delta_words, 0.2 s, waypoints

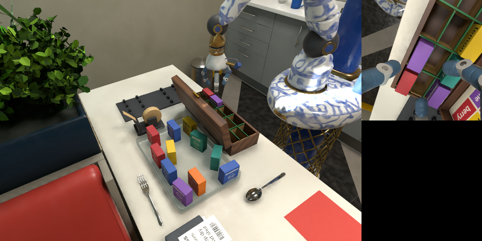R 131 517 820, 5 100 4, -91 6 -41, 60, tips 0 -38 147, 32 19 146, -33 19 147. Base. Camera 674, -3 66 75, 100 4 0

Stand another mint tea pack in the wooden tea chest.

R left 3 up 50 near 14 tipaway 3 cw 5 tipright 1 open 1t500499500i500500500m500500500 B500500500
